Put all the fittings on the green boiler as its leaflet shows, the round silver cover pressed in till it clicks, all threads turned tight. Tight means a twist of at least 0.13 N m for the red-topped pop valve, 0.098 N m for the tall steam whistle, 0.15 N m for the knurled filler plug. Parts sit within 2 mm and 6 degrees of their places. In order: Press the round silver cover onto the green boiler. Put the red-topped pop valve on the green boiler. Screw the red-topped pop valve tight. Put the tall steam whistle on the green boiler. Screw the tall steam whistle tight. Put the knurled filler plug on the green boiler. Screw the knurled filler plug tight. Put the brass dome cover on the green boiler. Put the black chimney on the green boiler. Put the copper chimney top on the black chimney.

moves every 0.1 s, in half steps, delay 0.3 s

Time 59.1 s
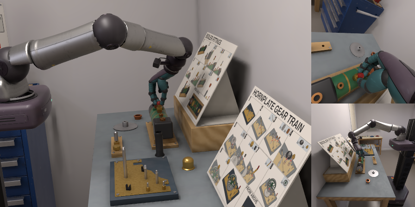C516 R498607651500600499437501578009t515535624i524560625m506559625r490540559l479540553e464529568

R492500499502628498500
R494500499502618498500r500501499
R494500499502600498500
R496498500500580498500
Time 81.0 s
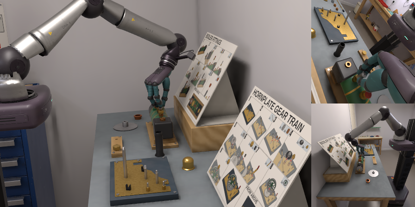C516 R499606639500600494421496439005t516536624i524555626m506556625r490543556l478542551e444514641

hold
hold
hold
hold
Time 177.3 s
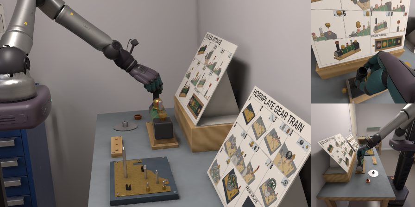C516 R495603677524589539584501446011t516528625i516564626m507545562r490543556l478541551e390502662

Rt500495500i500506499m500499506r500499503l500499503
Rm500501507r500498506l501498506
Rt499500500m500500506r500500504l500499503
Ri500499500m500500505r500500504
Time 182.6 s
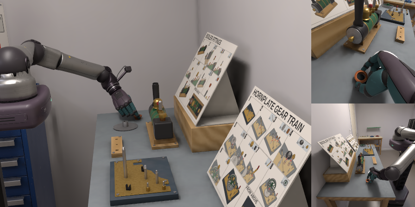C516 R473637708550586510520500402017t515524624i515569625m507544571r490540563l479540557e376558679

R506390480500474500500
R511372471500464500500t502516496i502483495m500500497r500501497l500501498
R521364454500456500500
R530364439500450498500m500500497l500501498
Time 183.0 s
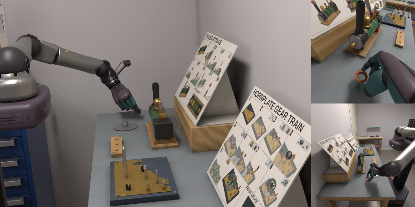C516 R473628708549586513525500403017t515524624i515569625m507544568r490540560l479540555e373551679

R540374419498448498500
R547384404498448498500i503484496m500501498r499501499l500501499
R555402393498450500500
R559418385500452500500
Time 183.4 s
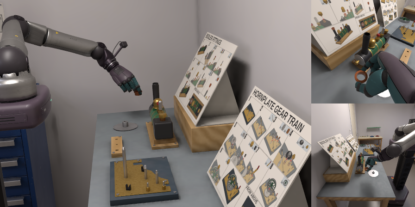C516 R476606702544586525548501412017t515524624i514569625m507544564r490541557l479541552e364531674

R557444389500458498500r500502499
R552468399500466498500
R535502427500476498500
R523524454500484498500
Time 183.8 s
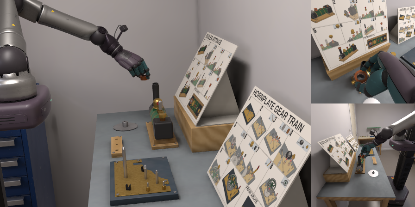C516 R484588685535586536572500431017t515524624i515569625m507545562r490542556l478542551e368505663

R508526479500490500500
hold
R498502496
hold
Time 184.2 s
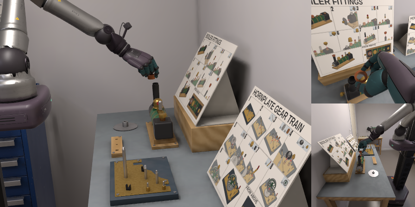C516 R491586671529586542583500444017t515524624i515569625m507545562r490543556l478542551e381491653

hold
R501498506
R504498517
R508500523
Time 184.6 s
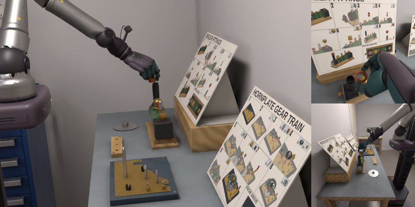C516 R492588670527586543584500446017t515524624i515569625m507545562r490543556l478542551e384491652

R508500525
R508502523
R506504521
R504512517
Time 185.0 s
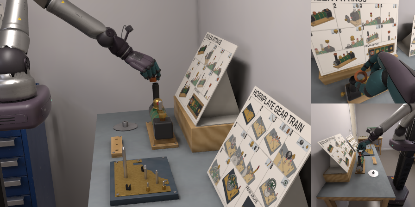C516 R493588673528586543584500446017t515524624i515569625m507545562r490543556l478542551e384492654

R503518510
R502522504500500500500
R500522500
R498516498
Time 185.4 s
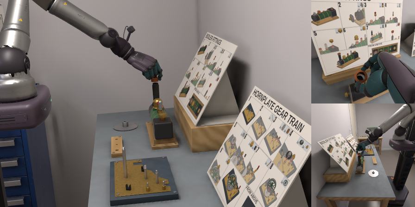C516 R494590677527586542584500446017t515524624i515569625m507545562r490543556l478542551e385494656

hold
hold
hold
Rt501508498i501492498
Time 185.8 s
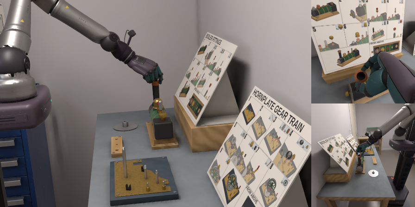C516 R494593678527586542584500446017t515524624i515569625m507545562r490543556l478542551e386497658

Rt499500500i500499500
Rt500498500i500502500
Rt500496500i500504500
Rt500495500i500505500m500499503r500499502l500499501
Ri500505500m500499507r500497503l500500503
Rm500499508r500499505l500499504
Rm500500506r500499503
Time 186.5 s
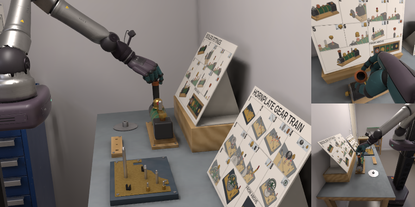C516 R494593678527586542584500446023t515521624i515573625m507545562r490543556l478542551e386497658

Rm500500505r500501504l501498504
Rr500499505
Rr500499505l501499503
hold
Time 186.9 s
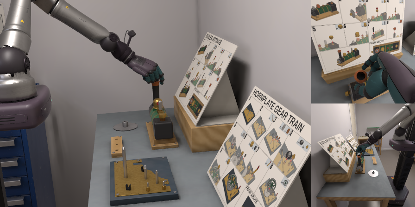C516 R494594678527586542584500446027t515518624i515577625m507544571r490541561l478541555e386497658

Rl500500501
Rl500500501
R497490492
R491474485
R484450474
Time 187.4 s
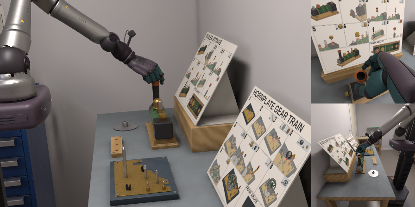C516 R494593678527586542584500446027t515518624i515577625m507544574r490540566l479539559e386497658

R477428464
R472416457
R470412455
R474420459
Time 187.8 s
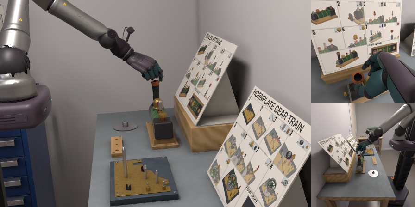C516 R493588675527586542584500446027t515518624i515577625m507544574r490540566l479539560e384494656

R479434464
R486454475
R491476485
hold
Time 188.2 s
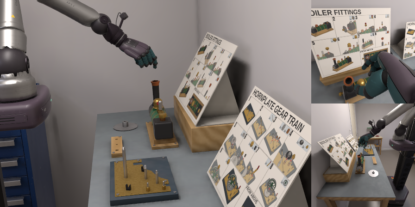C516 R488574668527586543584500446027t515518624i515577625m507544574r490540566l479539560e377485645

hold
R500498498
hold
hold
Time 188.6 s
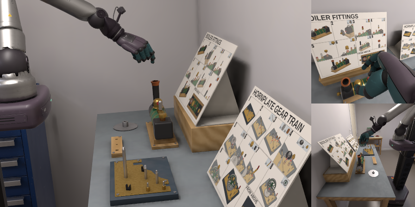C516 R487570666527586542584500446027t515518624i515577625m507544574r490540566l479539560e374482640

hold
hold
hold
hold
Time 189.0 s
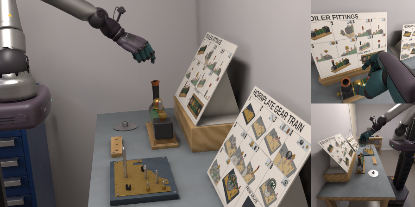C516 R487570666527586542584500446027t515518624i515577625m507544574r490540566l479539560e374482640

hold
hold
hold
hold
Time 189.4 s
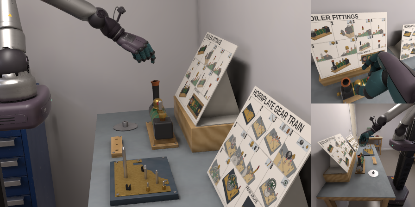C516 R487570666527586542584500446027t515518624i515577625m507544574r490540566l479539560e374482640

done
